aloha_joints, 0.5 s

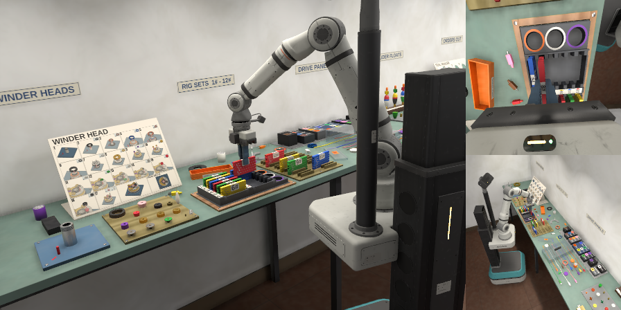R joints -46 19 110 0 51 118, 391 342 88, 0 0 -100, -95 -30 0, 9. Torso joints 383. Base. Camera -875 728 509, 93 -25 -28, -29 -95 -8
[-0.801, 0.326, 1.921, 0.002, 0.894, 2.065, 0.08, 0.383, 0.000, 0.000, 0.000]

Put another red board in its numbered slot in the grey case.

[-0.800, 0.342, 1.933, 0.003, 0.864, 2.064, 0.00, 0.383, 0.000, 0.000, 0.000]
